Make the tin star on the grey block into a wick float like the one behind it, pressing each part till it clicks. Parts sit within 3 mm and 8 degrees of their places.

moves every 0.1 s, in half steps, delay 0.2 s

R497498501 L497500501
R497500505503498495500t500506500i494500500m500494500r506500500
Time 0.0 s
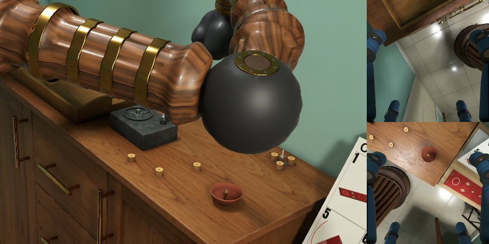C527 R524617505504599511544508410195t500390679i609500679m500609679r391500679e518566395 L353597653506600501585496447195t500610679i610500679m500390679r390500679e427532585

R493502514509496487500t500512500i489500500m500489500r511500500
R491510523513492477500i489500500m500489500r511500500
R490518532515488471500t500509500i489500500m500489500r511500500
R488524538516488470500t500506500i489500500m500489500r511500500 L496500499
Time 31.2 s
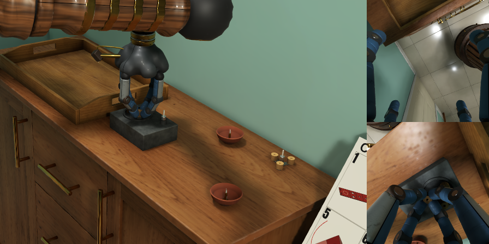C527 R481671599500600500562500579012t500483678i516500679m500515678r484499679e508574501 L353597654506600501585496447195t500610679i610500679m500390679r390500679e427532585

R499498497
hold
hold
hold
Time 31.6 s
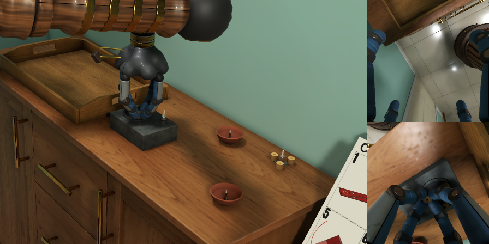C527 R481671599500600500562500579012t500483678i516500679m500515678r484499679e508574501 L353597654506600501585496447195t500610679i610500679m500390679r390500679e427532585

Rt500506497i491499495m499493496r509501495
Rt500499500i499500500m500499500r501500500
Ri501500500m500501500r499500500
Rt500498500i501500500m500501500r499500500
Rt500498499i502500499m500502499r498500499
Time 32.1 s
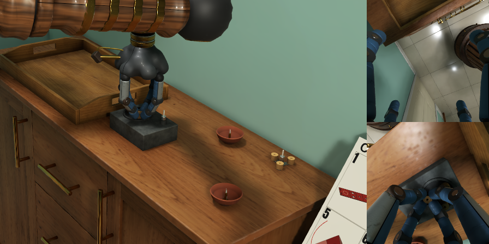C527 R481671599500600500562500579014t500482678i517500679m500516679r483499679e508574501 L353597654506600501585496447195t500610679i610500679m500390679r390500679e427532585

Rt500498499i502500499m500502499r498500499
Rt500498500i503500500r497500500
Rt500500501i502500500m500502500
R499490497t500500501i503500500m500503501r498500500
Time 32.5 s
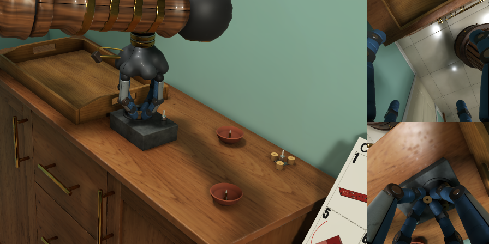C527 R481671599500600500562500579018t500480678i519500678m500518678r481499678e508574501 L353597654506600501585496447195t500610679i610500679m500390679r390500679e427532585

R498474496i502500500
R498472496t500499500
R498484496
Rr499501500
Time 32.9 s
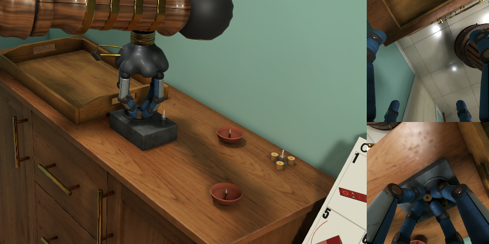C527 R481668599500600500562500579021t500480679i521500679m500520678r479499678e509572500 L353597654506600501585496447195t500610679i610500679m500390679r390500679e427532585

hold
hold
Rt500504500i495500500m500496500r504500500
hold
Rt500504500m500496500
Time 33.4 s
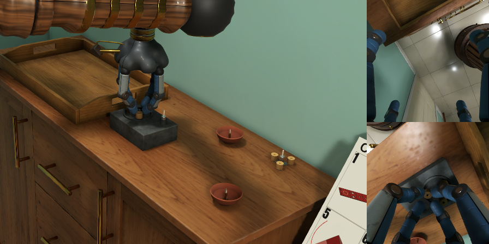C527 R481667598500600500562500579022t500479679i521500679m500521679r479500679e509572500 L353597654506600501585496447195t500610679i610500679m500390679r390500679e427532585

Rt500504500i495500500m500495500r505500500
Rt500504500i495500500m500496500r504500500
Rt500504500i495500500m500495500r505500500
Rt500505500i494500500m500495500r505500500
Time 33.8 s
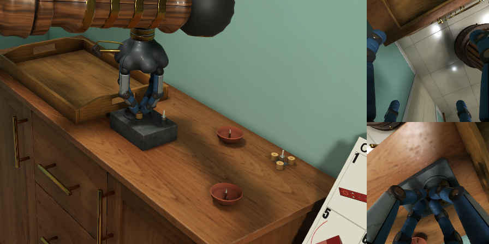C527 R481667598500600500562500579011t500485679i515500679m500515679r484500679e509572500 L353597654506600501585496447195t500610679i610500679m500390679r390500679e427532585

Rt500504500i494500500m500495500r505500500
Rt500505500i494500499m500495500r505500500
Rt500506499i494500498m500493499r506500499
R499504497t500503498m500496498r504500498
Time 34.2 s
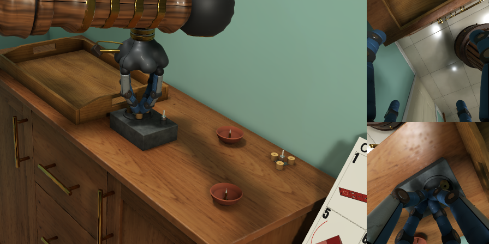C527 R481667598500600500562500579004t500488680i512500681m500512680r487500680e509572500 L353597654506600501585496447195t500610679i610500679m500390679r390500679e427532585

R502512497t500506497i490500496m500491496r508500496
R502518497i489500495m500491495r508500496
R499520497r508500496
R501524496t500510494i484501491m500486492r514500492
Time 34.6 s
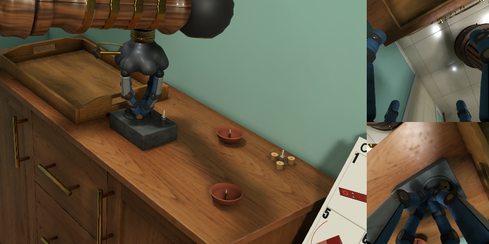C527 R481668599500600500562500579002t500489680i511499681m500511680r488500680e509572501 L353597654506600501585496447195t500610679i610500679m500390679r390500679e427532585

R501524496t500515492i478501487m500480488r521500488
Rt500515491i477501486m500478487r522500487
Rm500479487
hold
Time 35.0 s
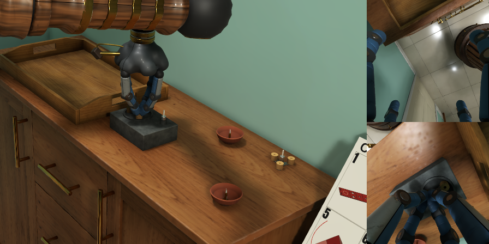C527 R481668599500600500562500579000t500490680i510499680m500510680r489500680e508573501 L353597654506600501585496447195t500610679i610500679m500390679r390500679e427532585

hold
R501500496t500512493i480501488m500483489r518500489
R502474494t500502496i493501493m500495494r506500494e502496497
R513444495t500490499i508500497m500509498r492500498
R526424491t500487499i513500498m500514499r487500499
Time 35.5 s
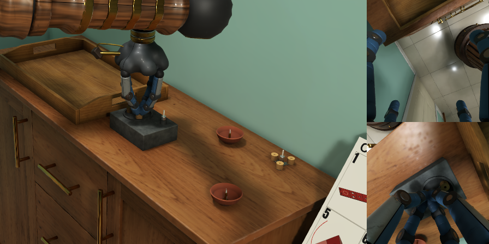C527 R481668598500600500562500579000t500490679i510500680m500510680r489500680e509572500 L353597654506600501585496447195t500610679i610500679m500390679r390500679e427532585

R550434488i512500500
R568456486t500494501
R572482487
R561500489
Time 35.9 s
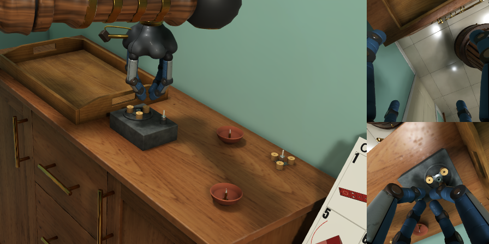C527 R489654597500600500562500579025t500477678i521500678m500522678r478500678e513565495 L353597654506600501585496447195t500610679i610500679m500390679r390500679e427532585

R539508493
R521510495
R508506496
hold
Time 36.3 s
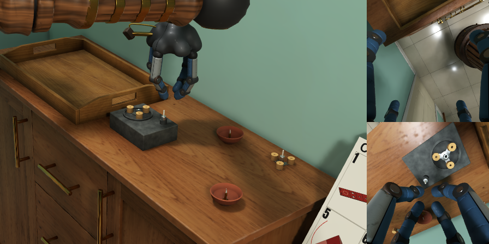C527 R501654595500600500562500579028t500476679i523500679m500524679r476500678e514565493 L353597654506600501585496447195t500610679i610500679m500390679r390500679e427532585

hold
hold
R480526491
R463552487
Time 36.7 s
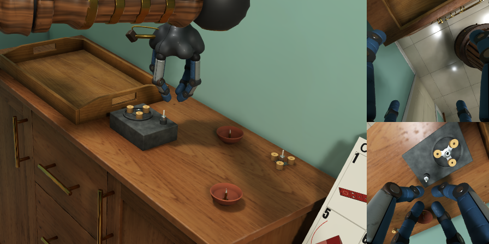C527 R502655595500600500562500579028t500476679i523500679m500524679r476500678e514566493 L353597654506600501585496447195t500610679i610500679m500390679r390500679e427532585

R472552491
R491536496
R499526497
R499516497
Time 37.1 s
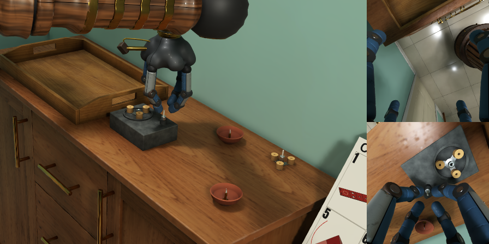C527 R497664594500600500562500579028t500476679i523500679m500524679r476500678e513571493 L353597654506600501585496447195t500610679i610500679m500390679r390500679e427532585

hold
R499500497
R499498497
hold
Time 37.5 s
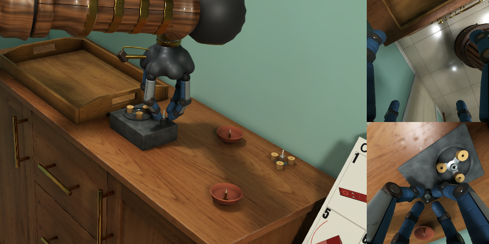C527 R497668594500600500562500579028t500476679i523500679m500524679r476500678e513572493 L353597654506600501585496447195t500610679i610500679m500390679r390500679e427532585

Rt500503500i498500500m500498500r502500500
Rt500505500i495500500m500496500r504500500
Rt500505500m500496500
Rt500505500i495500500m500495500r504500500
Rt500505500i495500500m500495500r504500500
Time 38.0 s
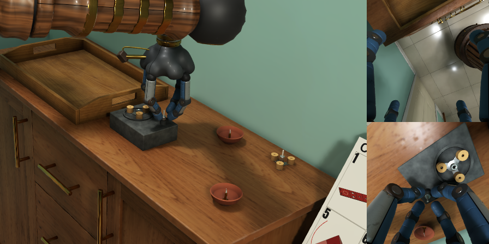C527 R497668594500600500562500579021t500481679i520500679m500521679r479500679e513572493 L353597654506600501585496447195t500610679i610500679m500390679r390500679e427532585

Rt500505500i495500500m500495500r504500500
Rt500506500i495500500m500495500r505500500
Rt500506500i494500500m500495500r505500500
Rt500506500i494500500m500495500r505500500
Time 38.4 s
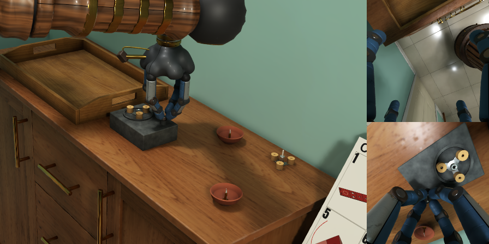C527 R497668594500600500562500579010t500487679i515500679m500516679r483500679e513572493 L353597654506600501585496447195t500610679i610500679m500390679r390500679e427532585

Rt500506500i494500500m500494500r505500500
Rt500501499i493500499m500494500r506500500
R499490497m500493499r507500499
R499482497t500502498i495500497m500495498
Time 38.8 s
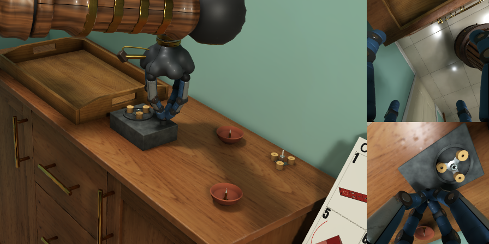C527 R497667594500600500562500579002t500490681i512500681m500512680r486500680e513572493 L353597654506600501585496447195t500610679i610500679m500390679r390500679e427532585

R499472497t500509496i491500495m500491494r508500495
R498464499t500512495i488500493m500489493r510500493
R492456504i487500493m500488493r511500493
R482454512500498500500t500511494i487500492m500486491r512500492
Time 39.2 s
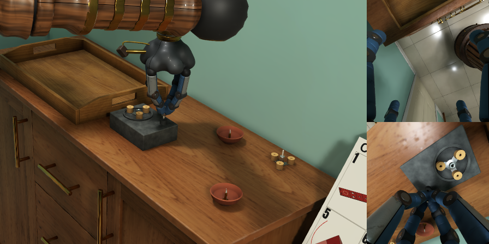C527 R497662594500600500562500579000t500492680i508500680m500510680r489500680e514569493 L353597654506600501585496447195t500610679i610500679m500390679r390500679e427532585

R463464526i487499492m500485491r513499492
R451480537
R451494537
R461504529
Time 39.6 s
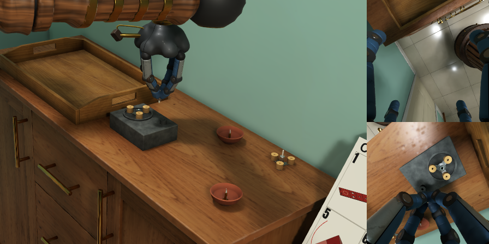C527 R490655599500600500561500579000t500492679i508500679m500510679r489500679e511565498 L353597654506600501585496447195t500610679i610500679m500390679r390500679e427532585

R473508518
R484508509
hold
R498500499
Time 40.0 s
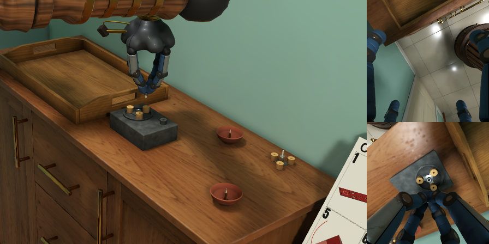C527 R484656604500600500561500579000t500492679i508500679m500510679r489500679e507566504 L353597654506600501585496447195t500610679i610500679m500390679r390500679e427532585

hold
Rt500511494i488500493r513500492
R495500497
R485516494
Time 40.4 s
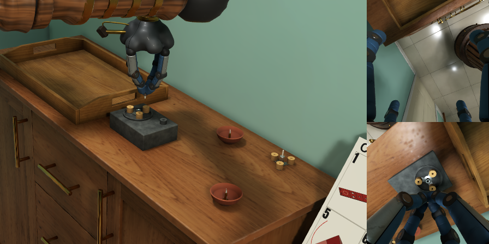C527 R483657605500600500561500579000t500493679i508501679m500510679r489500679e507566504 L353597654506600501585496447195t500610679i610500679m500390679r390500679e427532585

R475532495502500501500
R481534496
R493528495
R501520496
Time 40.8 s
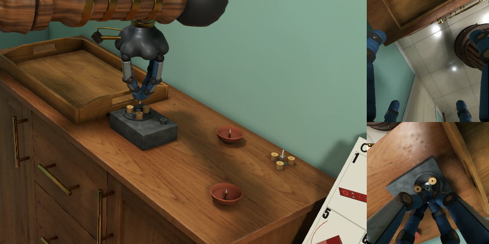C527 R480662604500600500561500579000t500493680i508501679m500510680r489501679e506569505 L353597654506600501585496447195t500610679i610500679m500390679r390500679e427532585

R501512496
R499508497
R499506497
R499502497
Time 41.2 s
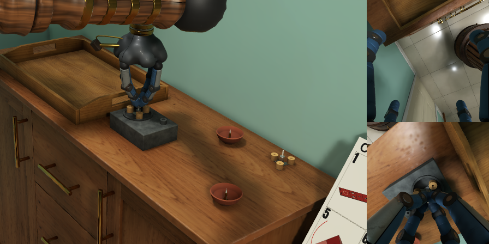C527 R480666604500600500561500579000t500493679i508501679m500510680r489501679e506571505 L353597654506600501585496447195t500610679i610500679m500390679r390500679e427532585

hold
Ri489500494r512500493
hold
R499500497
R499506497
R499512497
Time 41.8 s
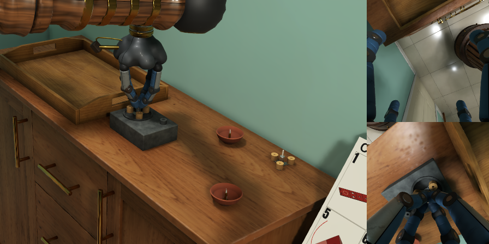C527 R480667604500600500561500579000t500493679i508501679m500510680r489501679e506572505 L353597654506600501585496447195t500610679i610500679m500390679r390500679e427532585

R499518494t500512493i488500493m499483490r513500493e494522505
R499524494t500513492i487500492m499482489r515500491
R499524494i482499488m500481488r517499489
Rt500514492i482499488r518499489
